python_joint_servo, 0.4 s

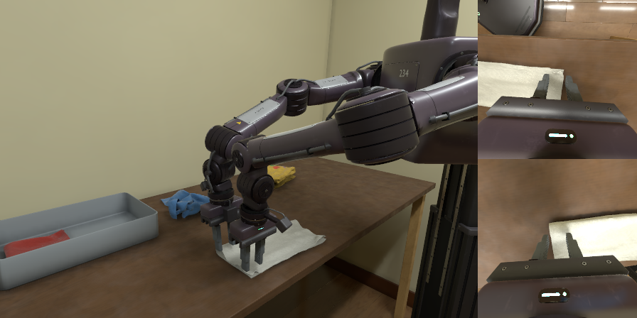R joints 82 -9 -117 39 -69 19 14, 555 16 840, -9 2 -100, -78 -62 6, 34. L joints 78 29 -102 86 -67 -7 95, 487 101 837, 0 -9 -100, 78 62 -6, 33. Torso joints 774. Base. Camera 539 782 1271, -2 -97 -25, -100 2 2
right.servo_j([1.436, -0.161, -2.041, 0.685, -1.208, 0.330, 0.247])
right.gripper.move(0.034)
left.servo_j([1.364, 0.504, -1.782, 1.503, -1.170, -0.114, 1.657])
left.gripper.move(0.033)
torso.move(0.774)
base.move(0.000, 0.000, 0.000)

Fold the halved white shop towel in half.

right.servo_j([1.437, -0.156, -2.039, 0.692, -1.205, 0.324, 0.250])
left.servo_j([1.365, 0.504, -1.782, 1.501, -1.170, -0.114, 1.656])
